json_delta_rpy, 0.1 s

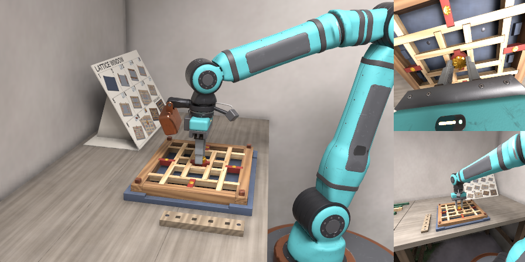R 443 113 857, 0 0 -100, 10 99 0, 30. Camera 398 1089 1264, 5 -95 -32, -100 -7 4

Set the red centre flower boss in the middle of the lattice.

{"arm": {"position": {"x": -0.6, "y": 0.8, "z": -2.4}, "grip": 0.00}}
